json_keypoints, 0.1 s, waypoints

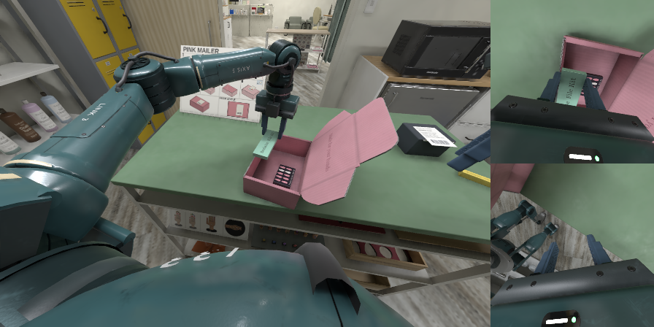R 449 -264 1081, -1 16 -99, 82 -56 -10, 55. L 546 106 978, 0 1 -100, -7 -100 -1, 43. Base. Head 21 46. Camera 105 29 1285, 65 25 -71, 36 -93 0
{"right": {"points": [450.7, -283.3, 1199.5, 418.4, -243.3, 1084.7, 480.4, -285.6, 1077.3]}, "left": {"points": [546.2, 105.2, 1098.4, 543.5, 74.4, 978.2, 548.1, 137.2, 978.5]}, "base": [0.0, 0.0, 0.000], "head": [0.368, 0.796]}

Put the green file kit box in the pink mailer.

{"right": {"points": [450.5, -282.1, 1199.6, 418.7, -242.6, 1084.4, 480.5, -285.3, 1077.5]}, "left": {"points": [543.1, 85.4, 1088.4, 541.2, 59.0, 968.3, 544.8, 111.9, 968.4]}, "base": [-0.2, -0.5, 0.001], "head": [0.358, 0.795]}
